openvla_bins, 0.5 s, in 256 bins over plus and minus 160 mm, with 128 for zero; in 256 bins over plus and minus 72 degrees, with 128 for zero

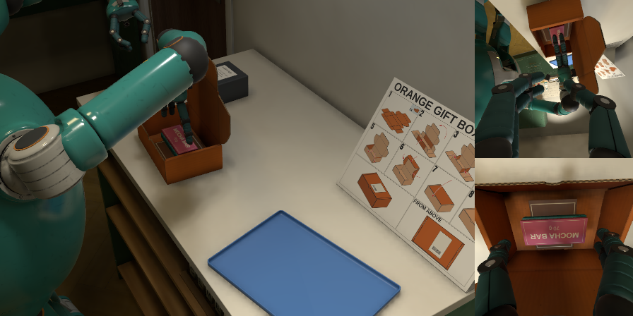R -158 -89 1557, 1 80 60, -45 -53 72, 126, tips 0 -78 144, 12 74 146, -12 73 146. L -279 -320 1607, 38 87 -32, 92 -37 11, 30, tips 0 24 146, 12 -23 147, -12 -23 147. Base. Camera 947, -1 -80 -60

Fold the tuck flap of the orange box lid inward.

153 148 35 137 119 125 255 128 130 129 128 129 128 128 130 127 128 128 128 128 128 128 61 128 128 128 128 128 128 128 128 128 128 128 128
